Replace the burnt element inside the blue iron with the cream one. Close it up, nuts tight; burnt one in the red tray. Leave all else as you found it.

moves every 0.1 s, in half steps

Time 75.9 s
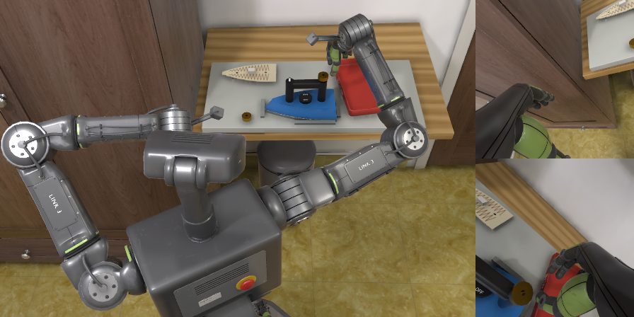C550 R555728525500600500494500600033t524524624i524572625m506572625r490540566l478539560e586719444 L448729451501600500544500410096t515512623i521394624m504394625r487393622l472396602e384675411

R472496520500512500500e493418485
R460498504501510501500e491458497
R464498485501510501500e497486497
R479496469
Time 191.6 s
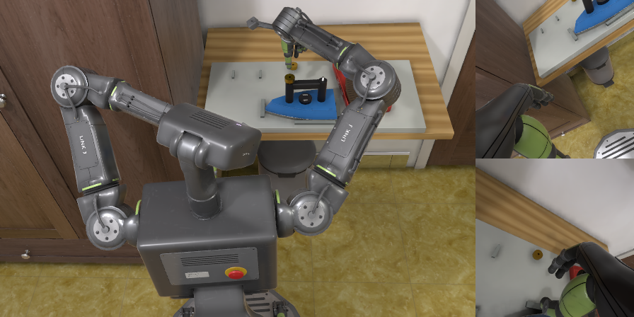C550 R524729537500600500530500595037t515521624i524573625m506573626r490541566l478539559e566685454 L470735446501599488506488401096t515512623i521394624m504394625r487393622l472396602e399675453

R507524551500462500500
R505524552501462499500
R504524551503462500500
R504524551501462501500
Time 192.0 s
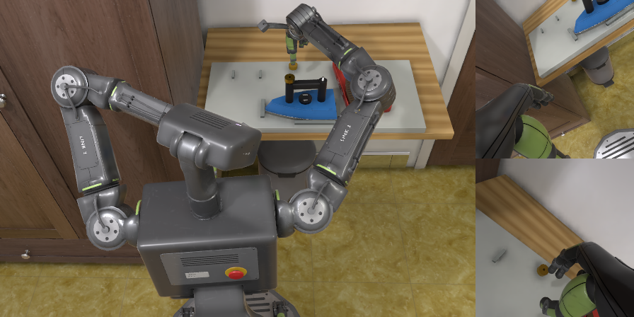C550 R526736550500600499498501600037t515521624i524573625m506573626r490541566l478539559e565693460 L470735446501599488506488401096t515512623i521394624m504394625r487393622l472396602e399675453

R507524551500462500500
R505528549501462499500
R505534549503464500500
R502540535503474500500
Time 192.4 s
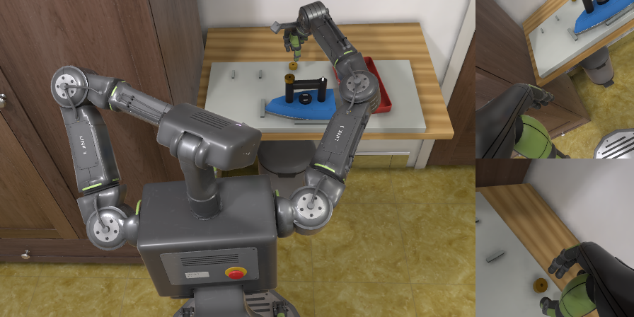C550 R528743562499600499470500595037t515521624i524573625m506573626r490541566l478539559e559704468 L470735446501599488506488401096t515512623i521394624m504394625r487393622l472396602e399675453

R500542517501486499500
R502526504501494499500
hold
hold
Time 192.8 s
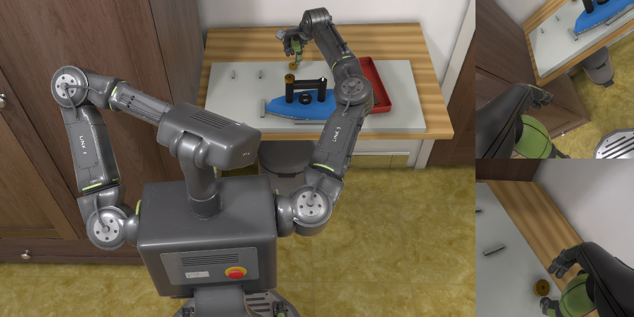C550 R528749565500600500463500593037t515521624i524573625m506573626r490541566l478539559e558709471 L470735446501599488506488401096t515512623i521394624m504394625r487393622l472396602e399675453

hold
R497516500
R496534502e500510503
R497538500
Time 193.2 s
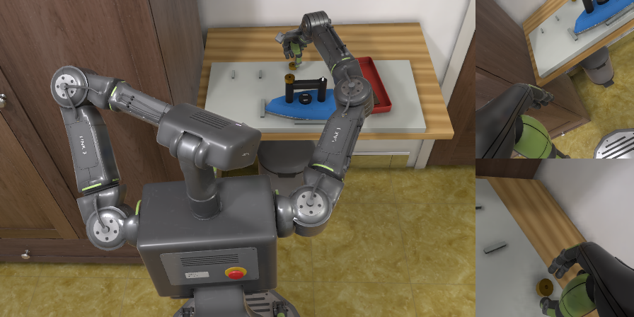C550 R528752565500600500463500593037t515521624i524573625m506573626r490541566l478539559e558710471 L470735445501599488506488401096t515512623i521394624m504394625r487393622l472396602e399675453

R496530499
R497518497
hold
hold
Rt500505500i500495500m500495500
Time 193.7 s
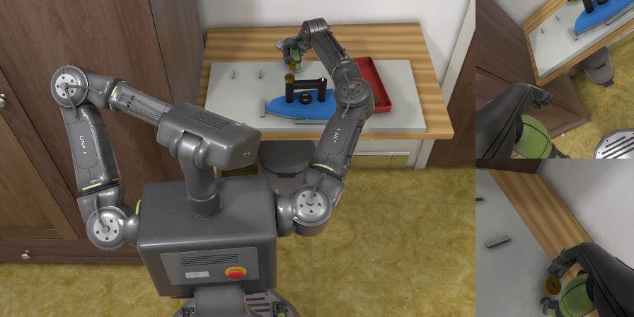C550 R528758565500600500463500593037t515521624i524573625m506573626r490541566l478539559e559711471 L470735446501599488506488401096t515512623i521394624m504394625r487393622l472396602e400675453

hold
Ri500495500m500494500
Rt500503500i500495500m500494500
Rt500503500i500495500m500494500
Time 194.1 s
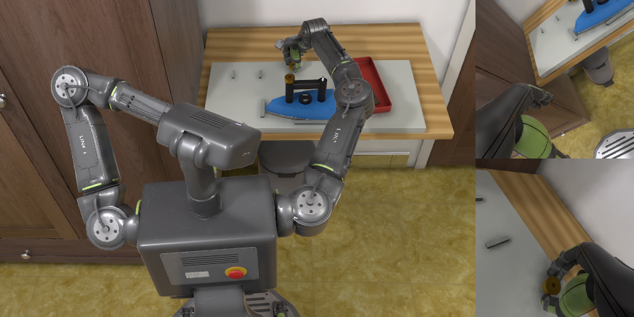C550 R528758565500600500463500593026t515526624i524567625m506566626r490541566l478539559e559711471 L470735446501599488506488401096t515512623i521394624m504394625r487393622l472396602e400675453

Rt500503500i500495500m500497500
Rt500499500i500495500m500500499
Rt500502500i500499500m500497499
Rt501514497i499495498m500492497r500500499l501500499
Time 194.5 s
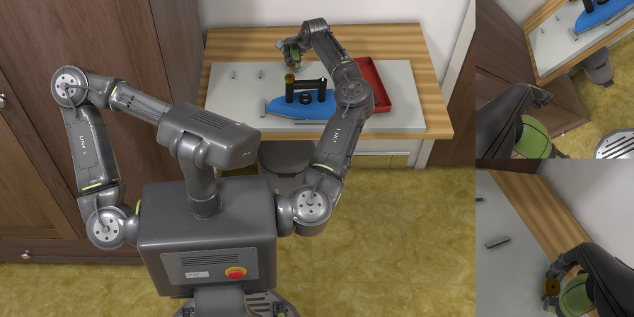C550 R528758565500600500463500593024t515525625i524563626m506565625r490541566l478539559e559711471 L470735446501599488506488401096t515512623i521394624m504394625r487393622l472396602e400675453

Rt502527492i498489496m499487495r500500497l501500497
Rt503530489i498487495m499485494
Rt503530488i498486495m499484493r500500497l501500497
Rt503530489i498485495m499483493r500500497
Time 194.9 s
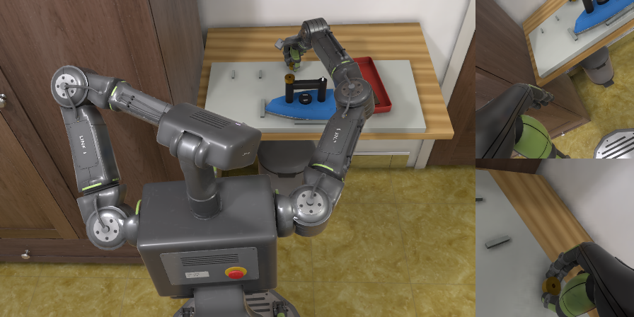C550 R528758565500600500463500593019t516528624i524562625m506564625r490541563l479539556e559711471 L470735446501599488506488401096t515512623i521394624m504394625r487393622l472396602e400675453

Rt502530488l500500498
Ri497485494m500482492r500500497l500500498
R500496497t503532487i497485494l500500498
R500482497t503533487r500501497l500501498
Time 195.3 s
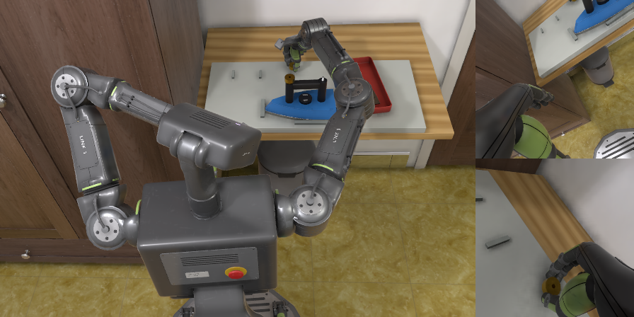C550 R528758565500600500463500593019t516528624i524561625m507563626r491540559l479540554e559711471 L470735446501599488506488401096t515512623i521394624m504394625r487393622l472396602e400675453

R501466493500498500500t503534486l500501498
R506452473500490500500
R517446447500482500500r499501498l500501499
R525440427500474500500
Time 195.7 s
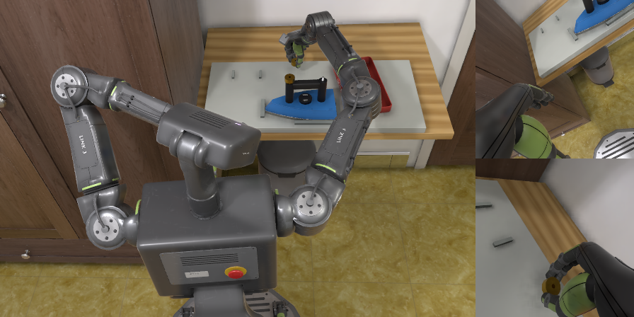C550 R530749560500600500457500590019t516528624i524561625m508563626r490541557l479541552e565708467 L469735446501599488506488401096t515512623i521394624m504394625r487393622l472396602e400675453

R528440416500470500500e567478448
R528440413500468500500e561480445
R529438412499466501500
R529438412499466501500
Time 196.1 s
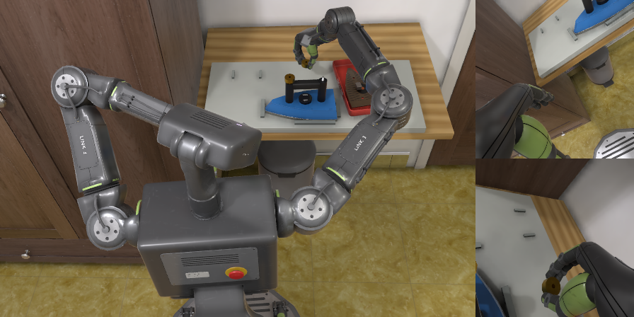C550 R536736541500600500437499578019t516528624i524561625m508563626r490542556l478541551e578704455 L470735445501599488506488401096t515512623i521394624m504394625r487393622l472396602e399675453

R530438413499468499500
R529440414499468499500
R526442417499468501500e529494461
R521454434499476501500e521494470
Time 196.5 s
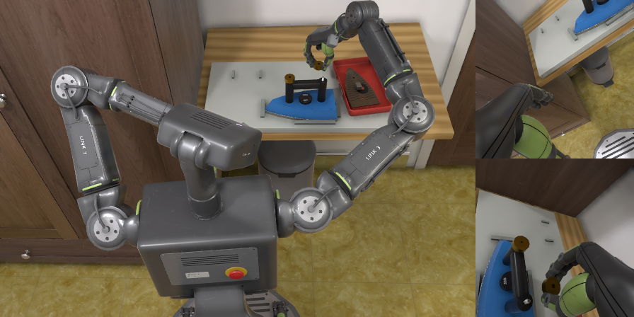C550 R543724523499600501420499560019t516528624i524561625m508563626r490542556l478541551e587704445 L470735446501599488506488401096t515512623i521394624m504394625r487393622l472396602e399675453

R514466453499482499500e512494478
R507482476
hold
hold
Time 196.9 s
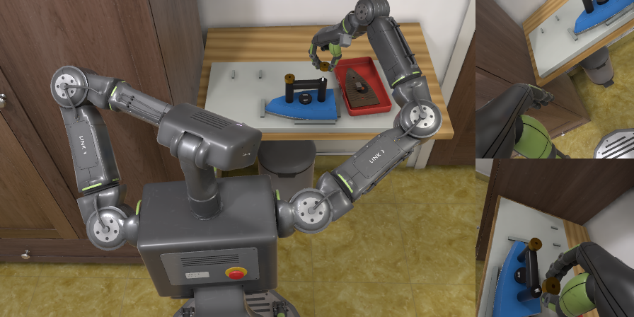C550 R546720517500600500416500554019t516528624i524561625m508563626r490542556l478541551e588703442 L470735445501599488506488401096t515512623i521394624m504394625r487393622l472396602e399675453

R496512496
R493524493
R494528494
R497524497
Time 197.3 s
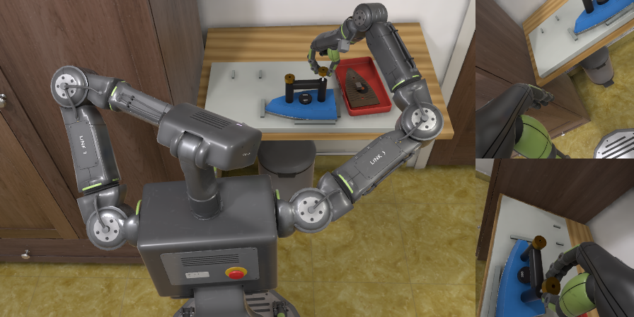C550 R545724516500600500416500554019t516528624i524561625m508563626r490542556l478541551e590705441 L470735446501599488506488401096t515512623i521394624m504394625r487393622l472396602e399675453

R499520499
R499516499500506500500m498481491r500501500
R499508499500542500500
R497500497500580500500
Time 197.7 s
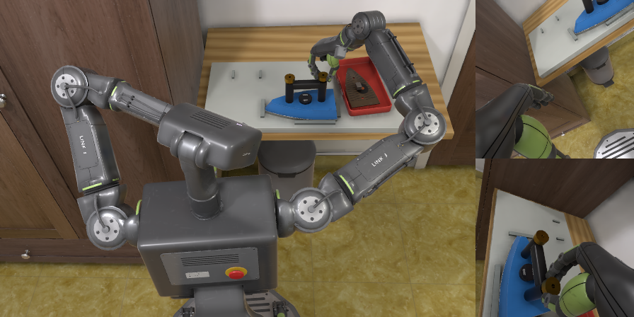C550 R545728516500600500424500565019t516527624i524561625m508563625r490542556l478541551e592707439 L470735446501599488506488401096t515512623i521394624m504394625r487393622l472396602e399675453

R497498497500596500500e515486464
R497498497500600500500
R497498497500574500500
R497498497500534500500
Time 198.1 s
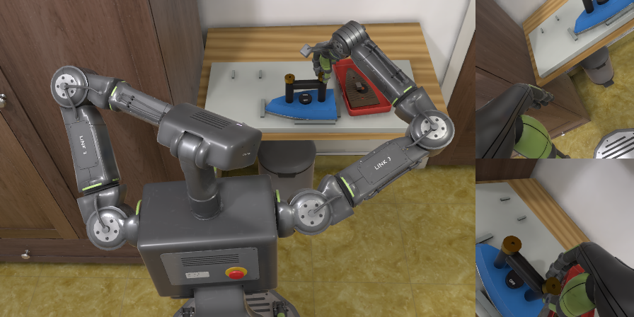C550 R545728516500600500480500598019t514528624i524561625m508563626r490543556l478541551e593704434 L470735446501599488506488401096t515512623i521394624m504394625r487393622l472396602e399675453

hold
hold
R499498499t504524492i498490497m498486494
R499498501t501507498i500497499m499496498
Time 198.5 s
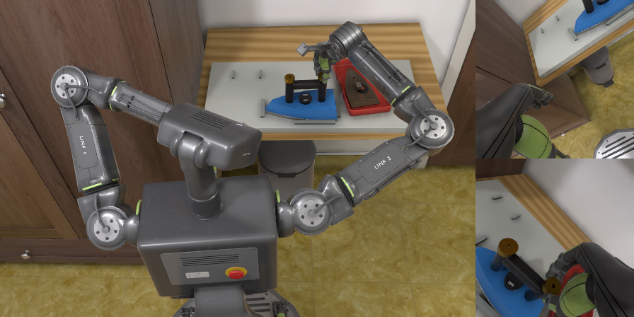C550 R545728516500600500483500599020t515528624i524561625m508563626r490543556l478541551e593703434 L470735446501599488506488401096t515512623i521394624m504394625r487393622l472396602e399675453

R499498504t500499500i500501500m500501500
R495500509t499497500i500503500m501504500
R479500513500498500500t499497500i500506500m501506500
R465498519500496500500t500495499i500510500m499509500r500498504l500499504
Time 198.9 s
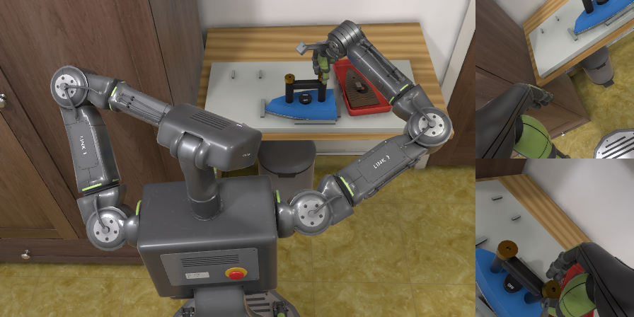C550 R544729518500600499483501599031t513520625i524564625m509567625r490543556l478541551e592703436 L470735445501599488506488401096t515512623i521394624m504394625r487393622l472396602e399675453

R468498530500494500500t502499499m498506500r500499504l500499503
R483500539501494499500m498503500r500497504l501497504
R505500538501494499500t501505500m499500500r500499505l501499504
R525500529501494501500t499505500l501500504
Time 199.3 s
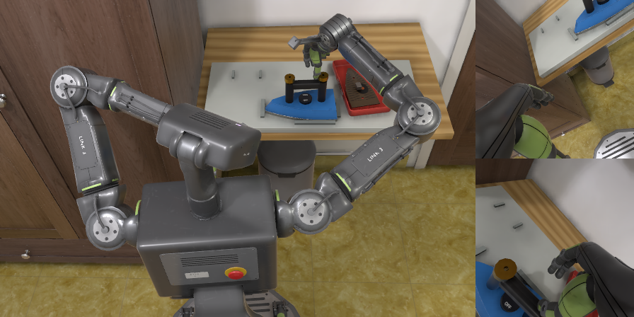C550 R540729525500600499478501598040t519518624i524572625m507573625r490540562l479539556e588701442 L469735445501599488506488401096t515512623i521394624m504394625r487393622l472396602e399675453

R540498510501496501500t496505500r500501503
R542500491500496500500t494501500r500500502l500500502e516508480
R532502470500494500500t494496500e522508468
R515500456500494500500t496493501r500500501
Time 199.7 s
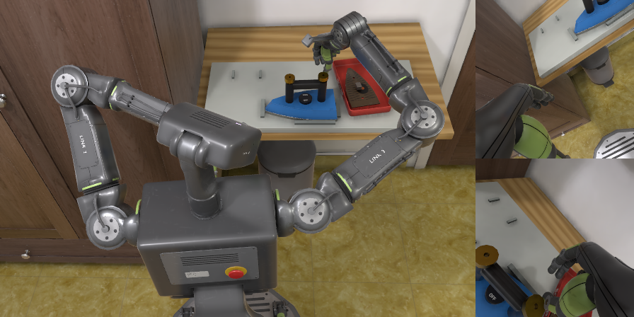C550 R547729526499600500476500597029t515528623i524572625m506573625r490540565l479539559e590703439 L470735446501599488506488401096t515512623i521394624m504394625r487393622l472396602e400675453

R490498455500494500500t499491501
R471494464500494500500t501493501
R459496483500494500500t503495501
R456498502500494500500t504498501
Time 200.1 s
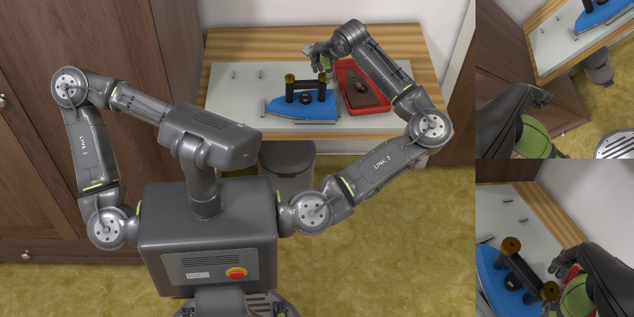C550 R545729518499600500471500596039t511518624i524572625m506573625r490540566l479539560e592704436 L470735445501599488506488401096t515512623i521394624m504394625r487393622l472396602e399675453

R465500522500494500500t505501500
R480500536500496500500t504504500
R501500537500496500500t502506500
R521498533500494500500t499506499
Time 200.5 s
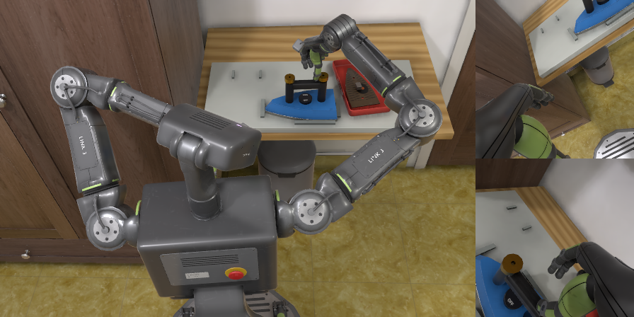C550 R539729524499600499467500594040t519517625i524572625m506573625r490540566l479539560e588702442 L469735445501599488506488401096t515512623i521394624m504394625r487393622l472396602e399675453

R536498518501494499500t496505499
R544500498501494499500t494501499
R539502474t494497500
R525502460t496493501
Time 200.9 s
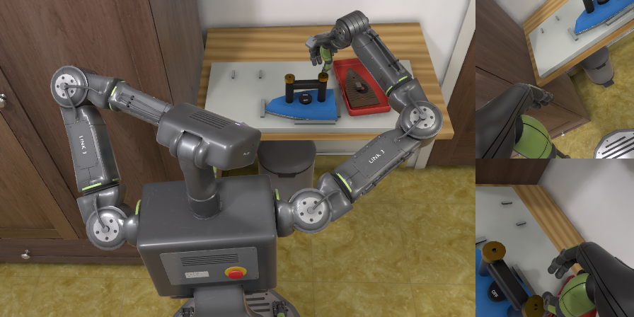C550 R546729526500600500463500593029t514528623i524572625m506573625r490540566l479539560e590704440 L470735446501599488506488401096t515512623i521394624m504394625r487393622l472396602e399675453

R509498467500500500500t499491502
Rt500492501
Rt501495501
Rt502497501
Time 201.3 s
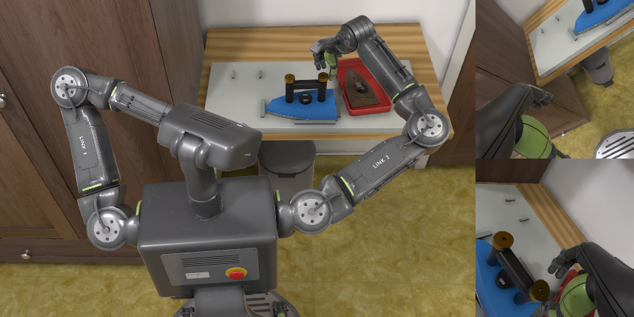C550 R548729521500600500463500593038t512519624i524572625m506573625r490540566l479539560e592705437 L470735445501599488506488401096t515512623i521394624m504394625r487393622l472396602e399675453

R497498497t503499500
R490498485t503501500e504494490
R478498474t503502500
R467496477
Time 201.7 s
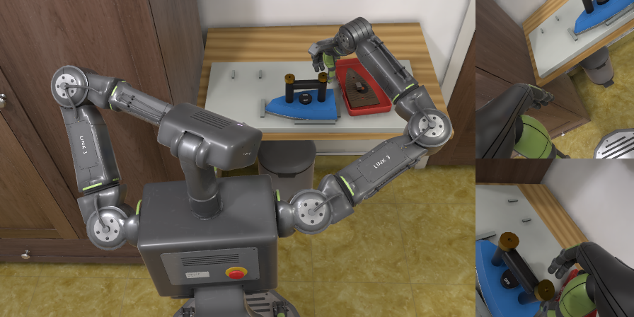C550 R546729520500600500463500593040t514517625i524572625m506573625r490540566l479539560e593705436 L470735446501599488506488401096t515512623i521394624m504394625r487393622l472396602e399675453

R460496492t503503500
R462496511t502504500
R472500526
R489500534
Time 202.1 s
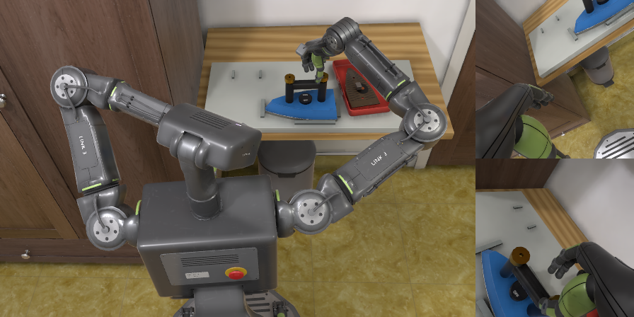C550 R538729521500600500463500593037t516520625i524572625m506573625r490540566l479539560e590703440 L469735445501599488506488401096t515512623i521394624m504394625r487393622l472396602e399675453

R498498534500498500500t499502499
R489498514500484500500
R476498488500470500500t497501499
R493496452501464501500t498500500
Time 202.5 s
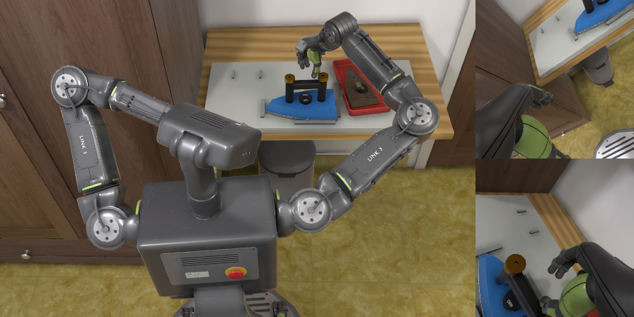C550 R536729524500600499453500588035t516522624i524572625m506573625r490540566l479539560e588703443 L470735446501599488506488401096t515512623i521394624m504394625r487393622l472396602e399675453

R522496430501464501500e537524452
R546496455500464500500e527520463
R554498490500462500500e508512491
R533500506500456500500
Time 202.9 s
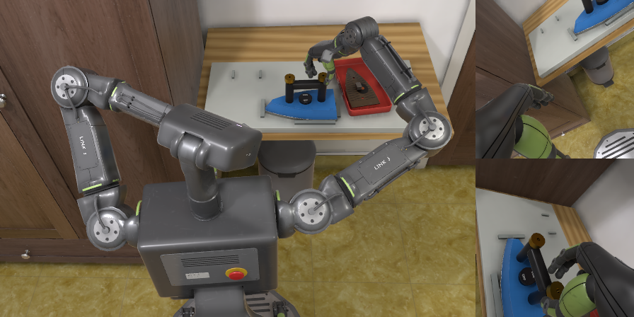C550 R543729515499600500433500574036t515522624i524572625m506573625r490540566l479539560e593707437 L470735445501599488506488401096t515512623i521394624m504394625r487393622l472396602e399675453

R507500504500452500500
R497498500500468500500
hold
hold
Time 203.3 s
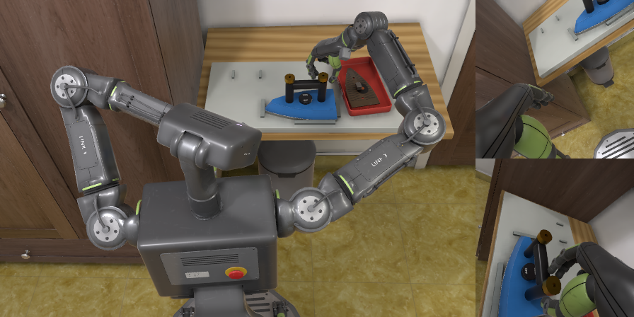C550 R545729516499600500415499553036t515522624i524572625m506573625r490540566l479539560e591708440 L469735446501599488506488401096t515512623i521394624m504394625r487393622l472396602e399675453

Rt500504500i500496500m500495500
hold
Rt500504500i500496500m500495500
Rt500504500i500496500m500494500
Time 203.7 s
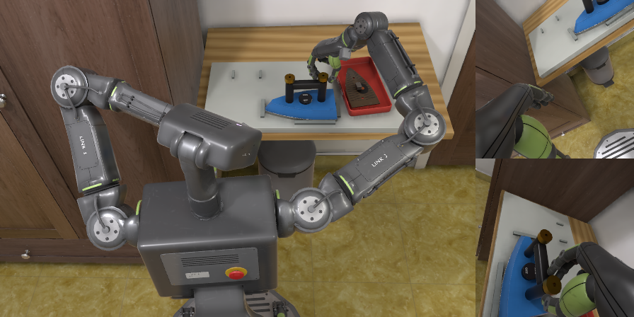C550 R546729516499600500416499554027t515526624i524568625m506568626r490540566l479539560e591708440 L470735446501599488506488401096t515512623i521394624m504394625r487393622l472396602e399675453

Ri500496500
Rt500499500i500496500m500500499
Ri500496500m500500499
Rt501507498i499498499m500495498
Rt502520494i498492497m499488496r500500498l500500498
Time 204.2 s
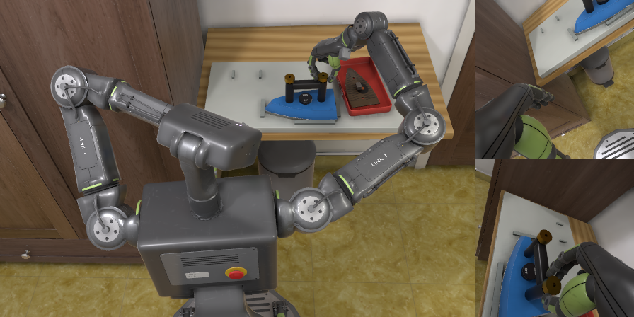C550 R545729516499600500416499554023t515527624i524564625m507565625r490540566l479539560e591708440 L470735446501599488506488401096t515512623i521394624m504394625r487393622l472396602e399675453

Rt503527491i498488496m499485495r500500497l501500497
Rt502525492r500500497
Rr500500497l501501497
Rr500500497
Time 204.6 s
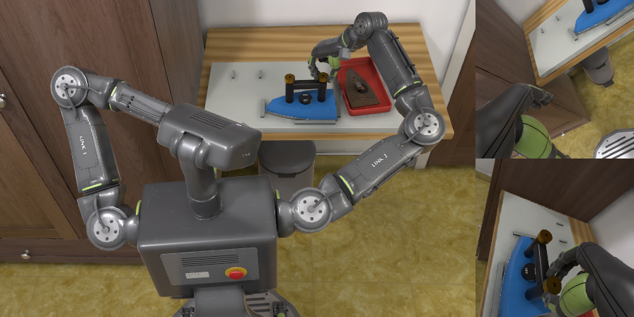C550 R545729516499600500416499554020t515529624i524564625m506565626r490540562l479539556e591708440 L470735446501599488506488401096t515512623i521394624m504394625r487393622l472396602e399675453

Rm500486494r500500497l500500498
Rr500500497l500500498
R499498499500506497500
R499498499500542497500r500501497l500501498
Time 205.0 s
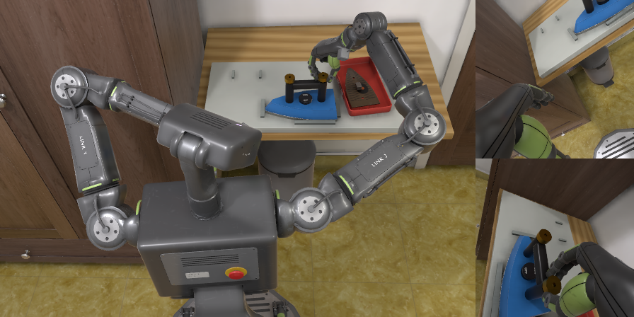C550 R545729516500600500419500559020t515529624i524563625m507565625r490540559l479540553e591708440 L470735446501599488506488401096t515512623i521394624m504394625r487393622l472396602e399675453

R500496497499580499500
R500496497500598500500t502526491l500501498
R498498496500602500500t502529489i498486496m498483493r499501499e505482480
R498496496500602500500t503532487i497485495m498482492l500501499
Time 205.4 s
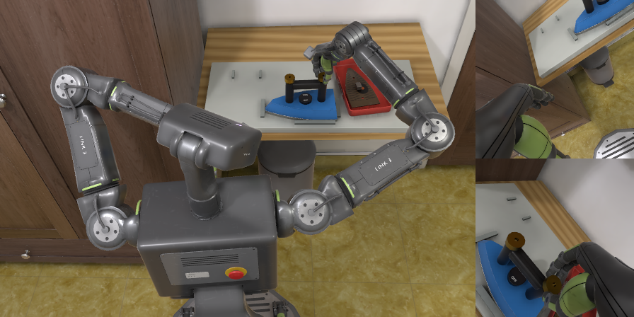C550 R545729516500600500479500598020t515530624i524564625m506565626r490541556l478541551e594706434 L470735446501599488506488401096t515512623i521394624m504394625r487393622l472396602e399675453

R497496497500602500500t503533486i497483494m499480491r500502499e479460513
R499498499499602499500
R500498497499602499500t502532486
R498498496499602499500e446452548
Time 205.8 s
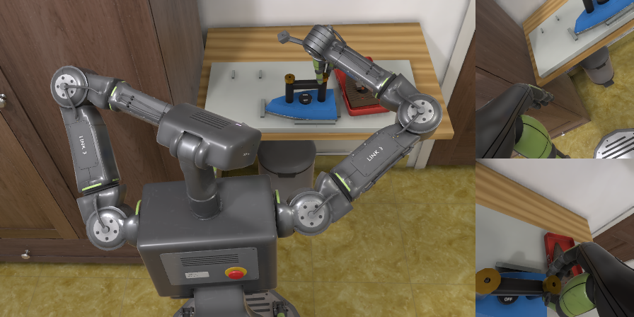C550 R545729516500600500553500585019t515530624i524563625m507565626r490543556l478542551e587697440 L470735446501599488506488401096t515512623i521394624m504394625r487393622l472396602e399675453

R498498496499602501500
R498498496499602501500e428452550
R498498496497602500500e419448544
R498498496497602500500e415454540
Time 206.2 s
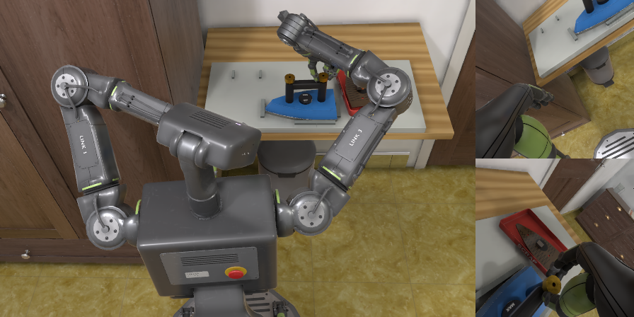C550 R546729516499600500597500524020t515529624i524563625m507565626r490543556l478542551e572686450 L470735446501599488506488401096t515512623i521394624m504394625r487393622l472396602e400675453

R500498494497602500500e416468542
R498500493497602500500e412470535
R498500493497596500500e407466528
R497498494500558500500t502534485i497485494m498482491
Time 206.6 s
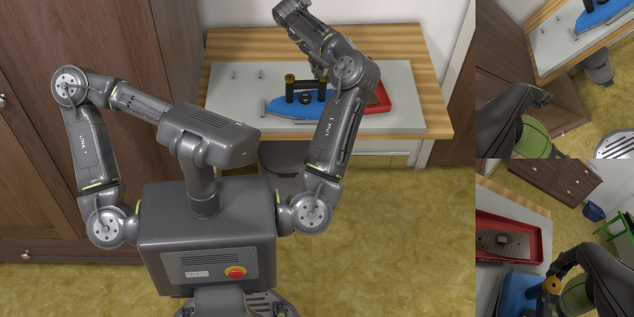C550 R546729516500600500589500455020t515529624i524563625m507564625r490543556l478542551e553679457 L470735446501599488506488401096t515512623i521394624m504394625r487393622l472396602e400674453

R497498494500520500500
Re492498500
hold
hold
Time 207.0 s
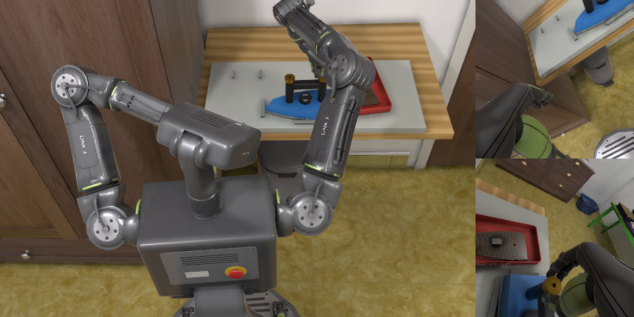C550 R546729516501600500588499452019t515528624i523562625m505564625r490543556l478542551e550678458 L470735446501599488506488401096t515512623i521394624m504394625r487393622l472396602e400674453

Rt501527490i499489496m500487494
Rt500509498i500496499m500495498
Rt500499500i500501500m500501500
Rt500497500i499503500m500503500
Rt499496500i499505500m500505500
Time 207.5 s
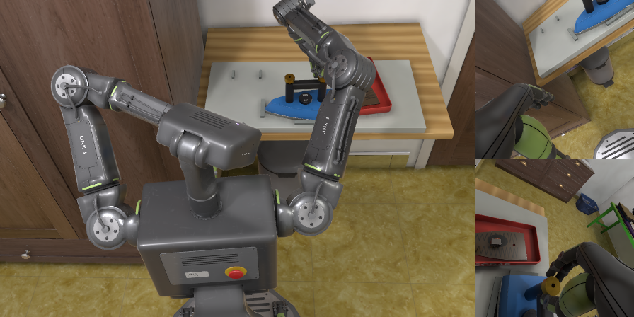C550 R546729516501600500588499452025t517525625i524564625m506565625r490543556l478542551e550678458 L470735445501599488506488401096t515512623i521394624m504394625r487393622l472396602e400674453

Rt499494499i500509500m500507500r500498504l500498504
Rt498495499i500506500r500499504l500499503
Rt499498500r500498507l501498505
R496498499501492501500t500501500m501501500l500500503
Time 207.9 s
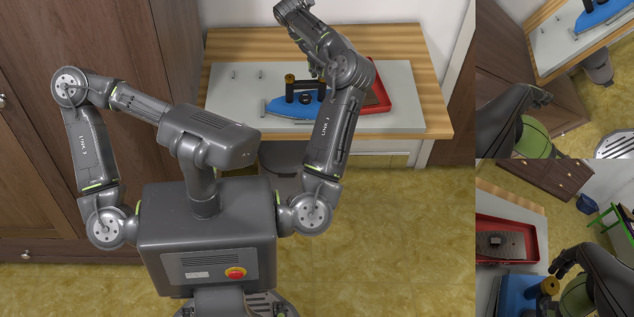C550 R546729516500600500588500452037t515519624i523572625m506572625r490541561l478540555e550678458 L470735446501599488506488401096t515512623i521394624m504394625r487393622l472396602e400675453

R496498499501456501500r500500503l500500503
R499496499500420500500t500501500r500500502l500500502
R500496497500402500500r500500502e560484449
R498496496500398500500l501500501e577502449
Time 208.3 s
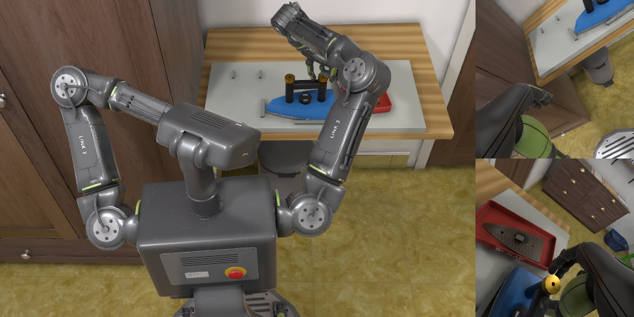C550 R546729516500600500600500501036t515521624i523572625m507572625r490540565l478540558e559675450 L470735446501599488506488401096t515512623i521394624m504394625r487393622l472396602e399675453

R497496497500400500500r500500501l501500501
R499498499501400501500e594548457
R499498499501400501500l500499501
R500498497500400500500
